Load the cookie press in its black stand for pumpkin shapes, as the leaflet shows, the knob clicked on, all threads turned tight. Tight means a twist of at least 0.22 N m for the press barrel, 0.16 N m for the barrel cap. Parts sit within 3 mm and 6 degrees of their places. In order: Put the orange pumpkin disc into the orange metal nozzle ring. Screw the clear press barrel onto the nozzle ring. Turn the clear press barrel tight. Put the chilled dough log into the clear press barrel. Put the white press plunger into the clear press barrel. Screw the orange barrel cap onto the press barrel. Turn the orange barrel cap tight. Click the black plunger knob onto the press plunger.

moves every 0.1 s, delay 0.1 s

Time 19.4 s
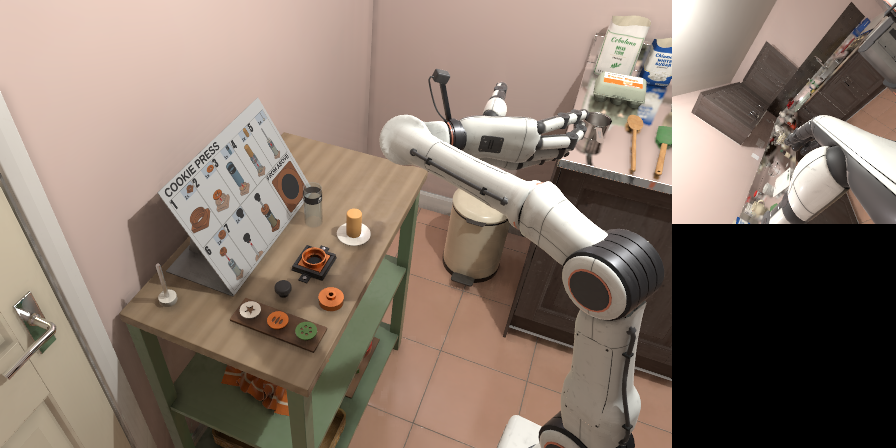C543 R593649497562505579578504438137t521485675i530648677m506649678r482650673l460647646e589645385

hold
R500497499
R500492499e500492500
R501485500e500484500
R501478500e500479500
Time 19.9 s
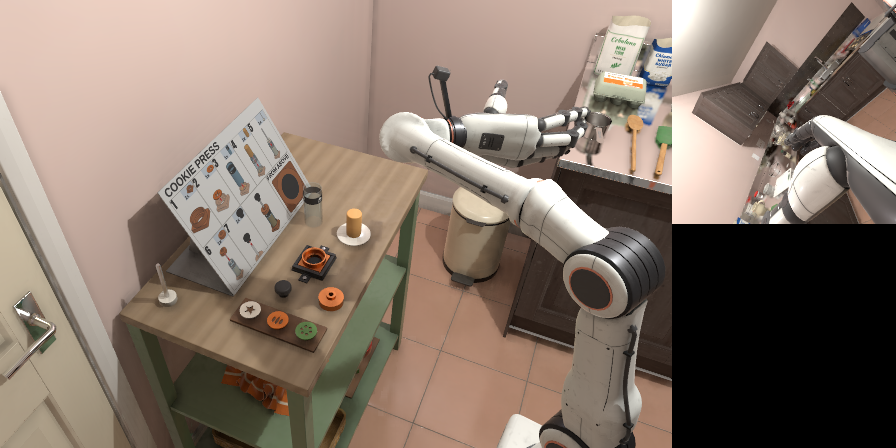C543 R593646497562505579578503438137t521485675i530648677m506649678r482650673l460647646e589644385

R500474499e500479500
R500473499e500478500
R501476499e500479500
R501479500e500480500
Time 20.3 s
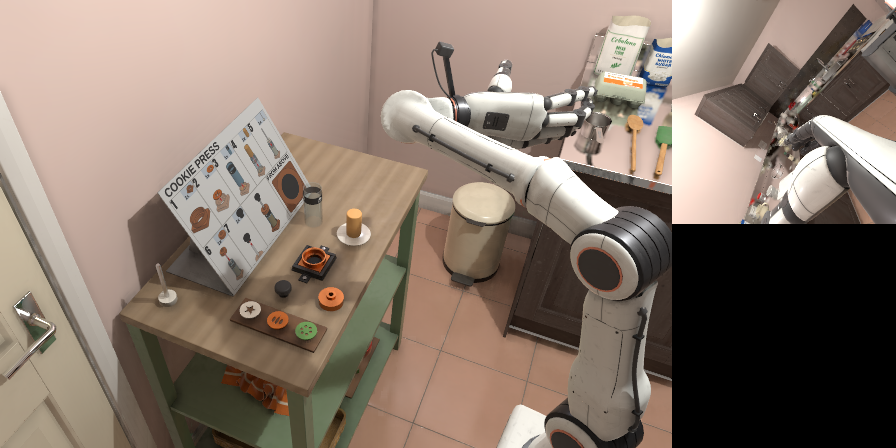C543 R593635497562505578578503438137t521485675i530648677m506649678r482650673l460647646e589635385

R500480500e500480500
R500481499e500480500
R500480499e500479500
R501480499e500479500
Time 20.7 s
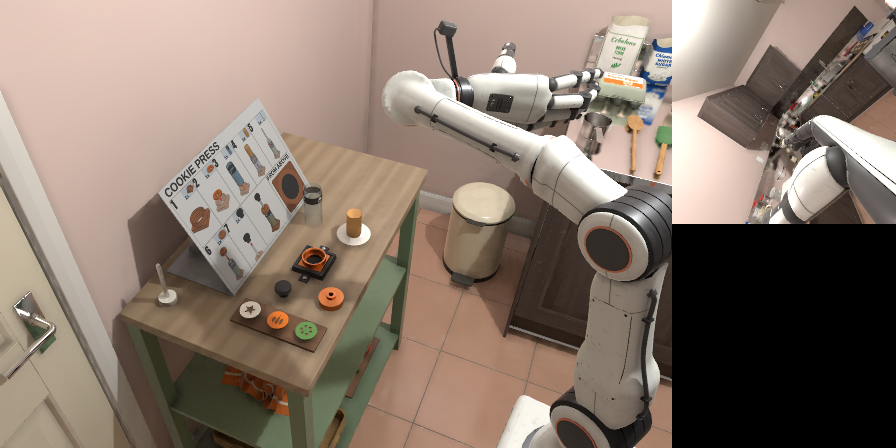C543 R593627497562505579578503438137t521485675i530648677m506649678r482650673l460647646e589626385

R501481500e500479500
R501485499e500480500
R500493499e500488500
hold
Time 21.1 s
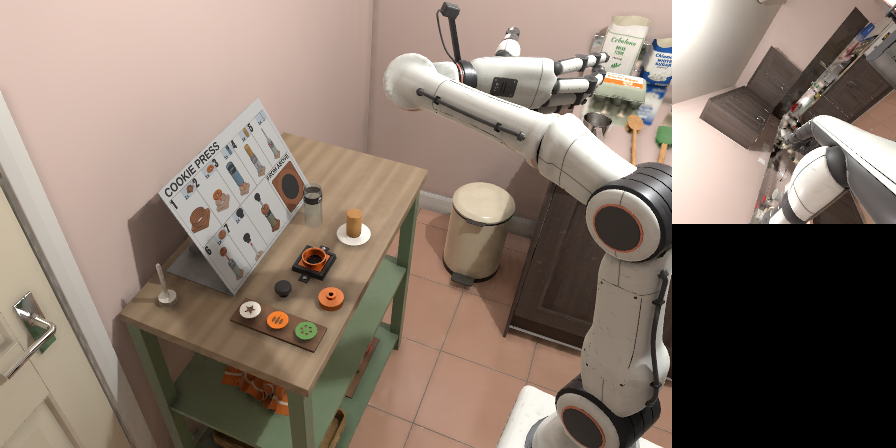C543 R593620497562505579578503438137t521485675i530648677m506649678r482650673l460647646e589617385

hold
hold
hold
hold
B506497500
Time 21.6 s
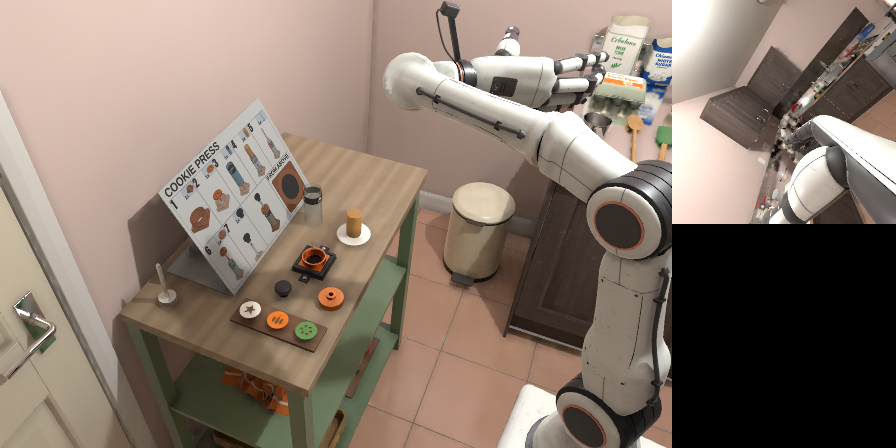C543 R593620497562505579578503438137t521485675i530648677m506649678r482650673l460647646e589616385

B518491500
B531485500
B542479500
B549476500
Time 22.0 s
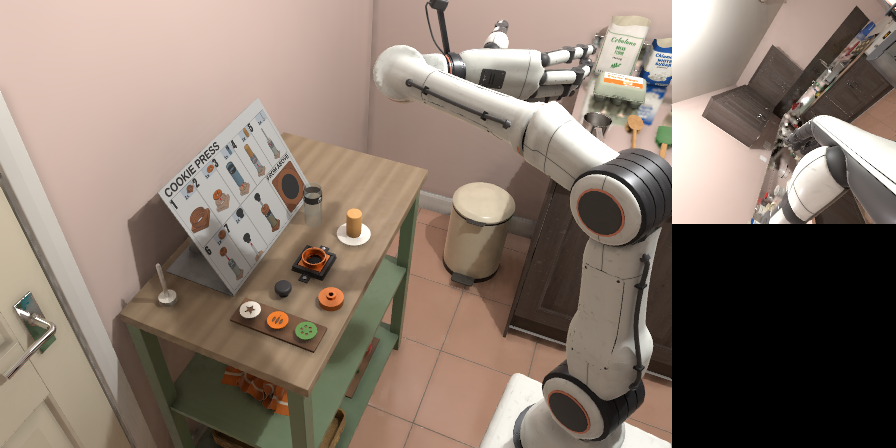C543 R588620506561505579579504438137t521485675i530649677m506649678r482650673l460647646e585616391

R500500502 B550475500
B546477500
B539480500
B528486500
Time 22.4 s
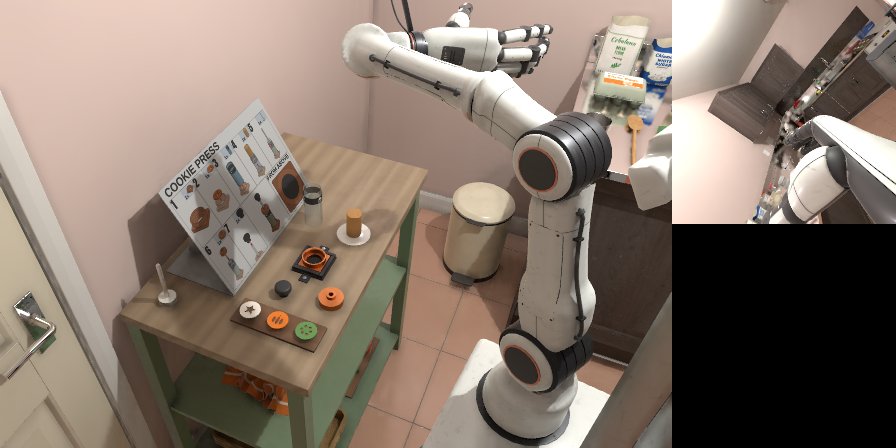C543 R575620527562505578578503438137t521484675i530649677m506649678r482650673l460647646e572616411

B514493500
hold
hold
hold
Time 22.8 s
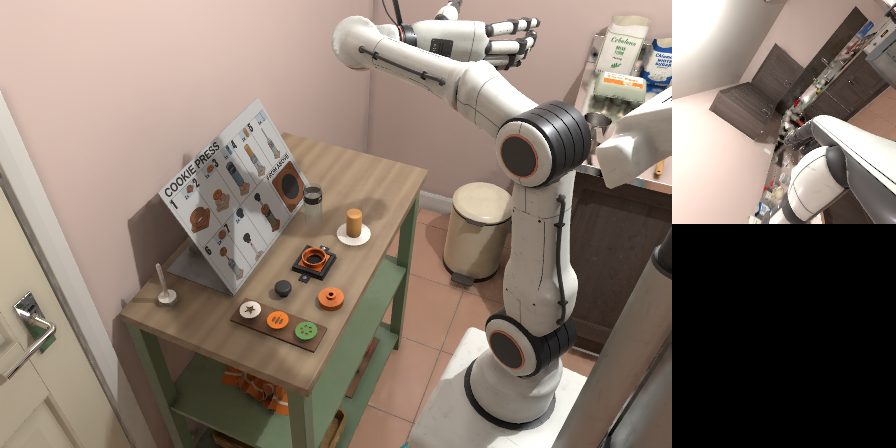C543 R572620532562505578578504438137t521484675i530649677m506649678r482650673l460647646e568616418

hold
hold
hold
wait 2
Ri501500500m501500500r500482502l500495503
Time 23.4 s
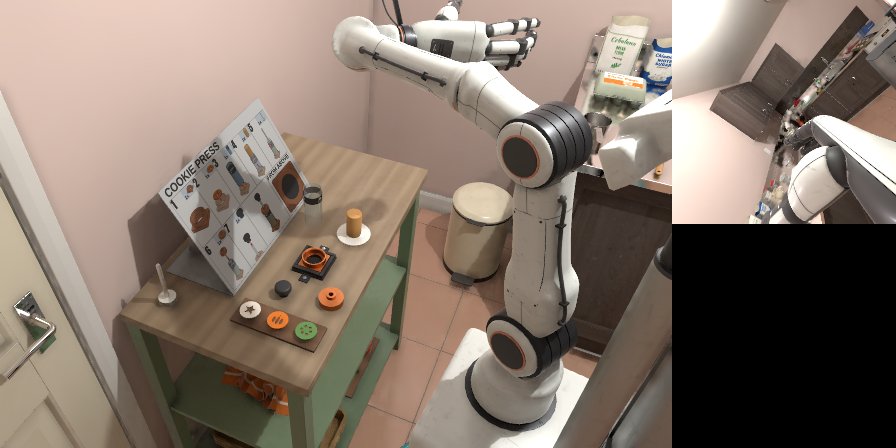C543 R572620531562505579578503438137t521484675i530649677m506649678r482650673l460647646e568616418

Ri503500500m502500500r500445491l503462510
Ri503500500m503500500r502415453l509422491
Rr504433430l510419448
Rr502474441l505455435
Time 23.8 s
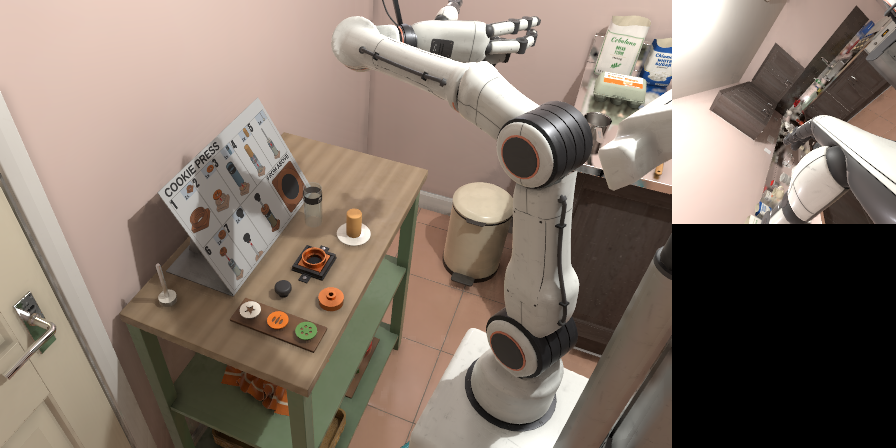C543 R572620531562505579578504438137t521484675i533648677m508649678r484569641l467579646e568616418

Rr501497470l500493458
Rl499504486
Rt500501500i501497501m500499500r500499496l501501493
R494500497500498500500t500506501i501490501m500493500
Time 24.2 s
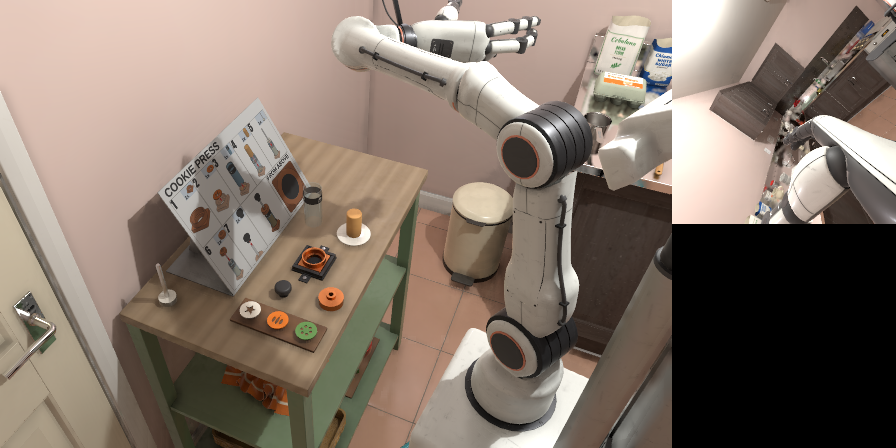C543 R572620531562505579578504438137t521484675i533648677m509649678r485557596l469556589e568616418

R485500495500496500500t500511501i500486501m500488500
R471499491500493500500t500515501i500489500m500488500
R459499487500490500500t500513500i500490499m500488500
R450499482500488500500t500512500i500489500m500488500
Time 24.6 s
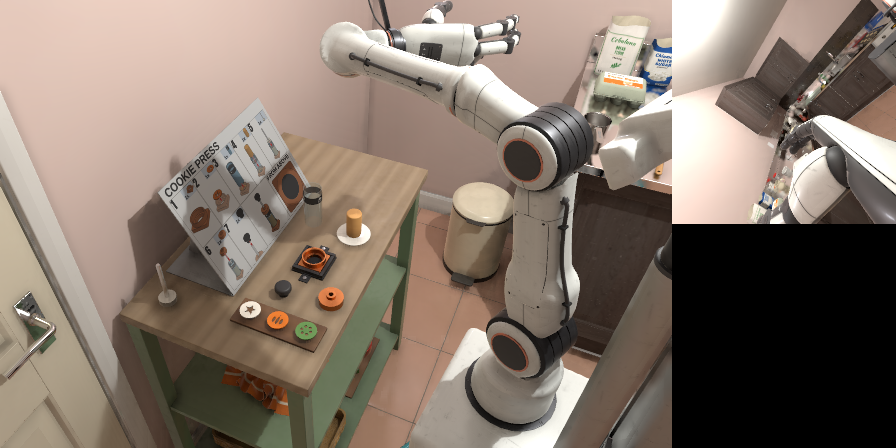C543 R562620529555505583583503445114t522499677i534632678m509636678r486557594l470555585e567616417

R446499480500487500500t500513500i500488500m500488500
R444499478500485500500t500513500i500487500m500488500
R445500476500485500500t500511500i500488500m500488500
R447500473500484500500t500510500i500488500m500488500
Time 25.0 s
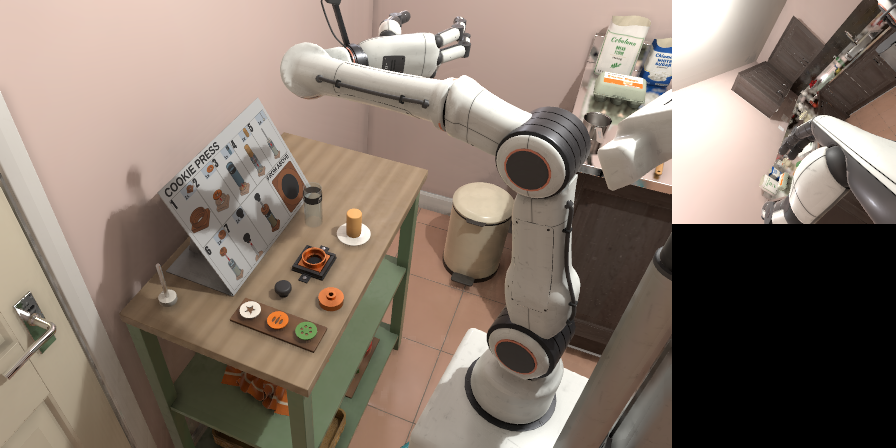C543 R537620520537505593593503462081t522515677i534616678m509620678r486557594l470555585e566616413

R449500471500483500500t500509500i500495500m500488500
R450499468500481500500t500508500i500495500m500495500
R451499466500480500500t500502500m500496500
R456507465497480500500t500502500
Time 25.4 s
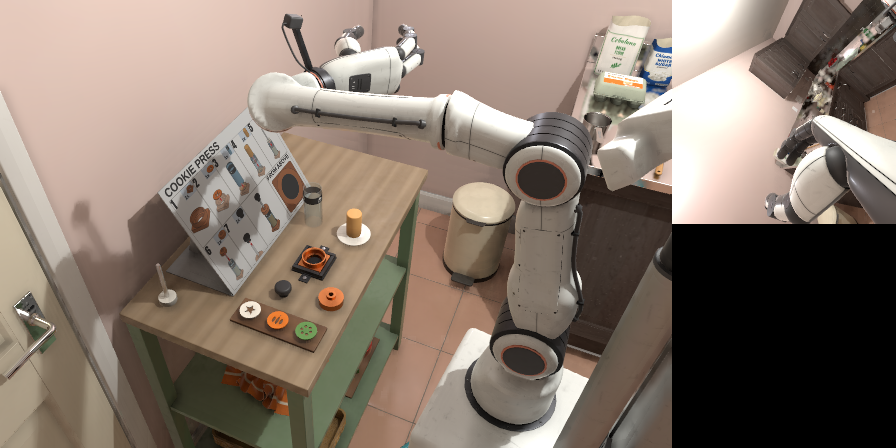C543 R513620507513505599599503487060t522526677i534607678m509608678r486557594l470555585e567615409

R459518465491480500500t500502500i500498500m500497500r500501498l500500499
R465528466485482499500t499500500i500499500m500499500r500500499
R471537469481483498500t500501500i500501500l501500500
R477543473478484496500i500501500r500500501l501500501
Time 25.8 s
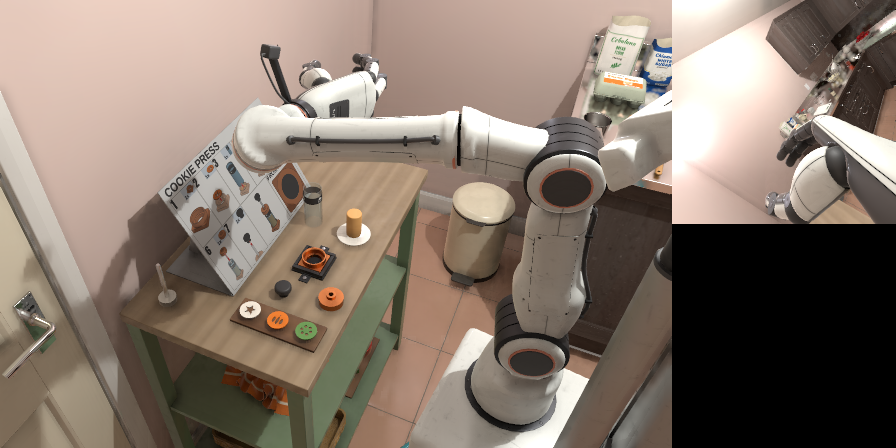C543 R495630492487521597599503513057t521527677i534604678m509605678r486557593l469555584e571615405

R480546475477486495500t500501500
R482548476476487493500
R483550477475487492500
R485551478474488491500
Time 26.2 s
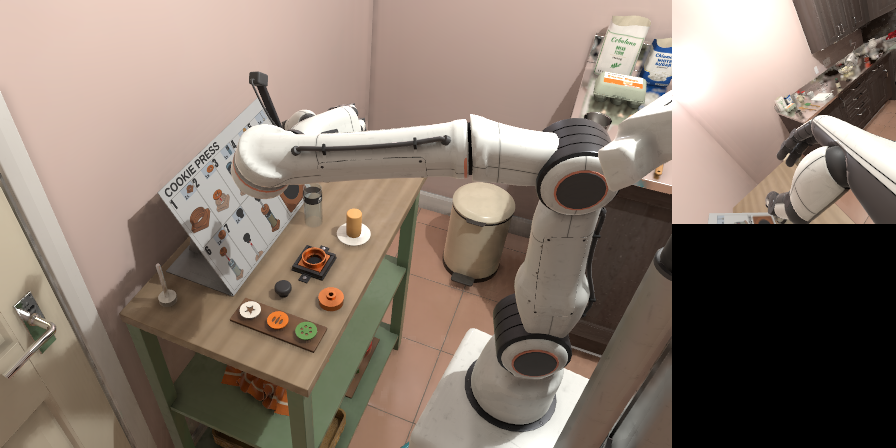C543 R485652481473552581595502531056t521528677i534605678m509605678r486557594l470555585e574614404

R486551479475488490500
R486552480475488489500
R487553481475489488500
R487553481476490487500
